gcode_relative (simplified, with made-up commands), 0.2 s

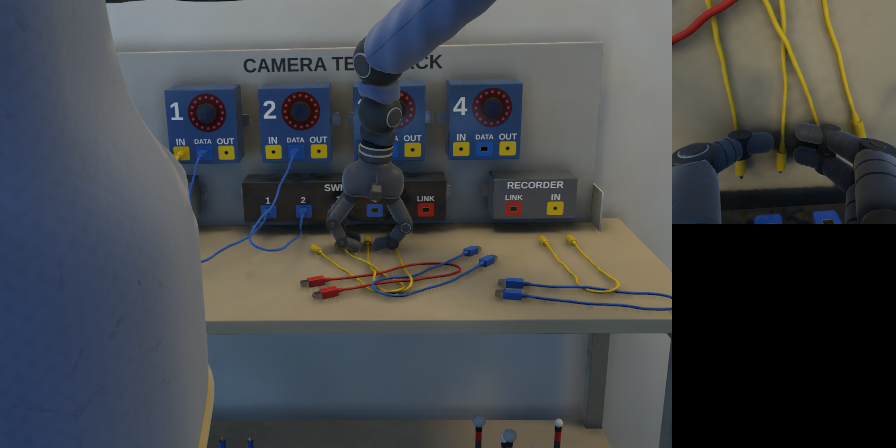R 892 -419 805, 13 9 -99, 10 99 10, 23, tips 0 -23 158, 15 22 160, -15 22 160. Camera -501 -284 1294, 95 -5 -30, -6 -100 -3

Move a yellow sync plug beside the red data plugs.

G91 G1 X0.0 Y0.0 Z0.0 A0.0 B0.0 C0.0 S23.4
